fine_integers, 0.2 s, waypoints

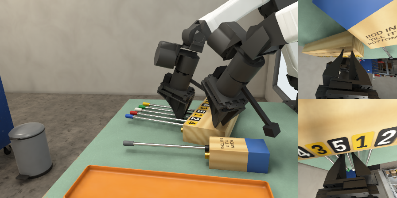R 474 -209 23, 33 -15 -93, 38 92 -1, 20. L 381 -77 63, 29 -54 -79, 88 47 1, 22. Camera 494 493 331, 11 -94 -33, -99 -9 -5
47371,-20897,2298,5425,27284,-1150,2019,38150,-7661,6344,13104,21668,-4450,2220

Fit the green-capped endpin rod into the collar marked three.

47780,-20934,3783,5435,27304,-1109,2019,38162,-7677,6352,13242,21713,-4410,2224
